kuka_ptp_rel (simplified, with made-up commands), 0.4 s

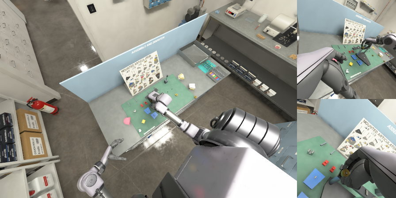R joints -15 7 105 1 -51 9, 409 -317 145, 4 0 -100, 100 -9 4, 20, tips 13 30 124, 22 63 125, 5 66 127, -12 43 56, -28 40 51. L joints -14 6 120 60 -90 8, 298 94 244, -50 -67 -55, -86 47 21, 96, tips 15 12 123, 26 -105 124, 5 -106 125, -16 -106 122, -40 -102 103. Torso joints 752. Base. Head -48 66. Camera 200 -44 962, 27 -30 -91, -74 -67 0

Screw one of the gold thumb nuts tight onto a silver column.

R: PTP_REL {A1 0.07, A2 -0.08, A3 -0.05, A4 -0.04, A5 0.00, A6 -0.03}
R: GRIP(33.9)
R: SET_thumb({thumb_x 0.5, thumb_y -8.2, thumb_z 0.3})
R: SET_index({index_x 1.3, index_y 10.6, index_z 0.6})
R: SET_middle({middle_x 0.0, middle_y 8.4, middle_z -1.1})
R: SET_ring({ring_x -0.1, ring_y -1.1, ring_z 4.0})
R: SET_little({little_x 0.3, little_y -1.6, little_z 4.1})
L: PTP_REL {A1 0.06, A2 0.08, A3 -0.03, A4 0.06, A5 0.02, A6 0.02}
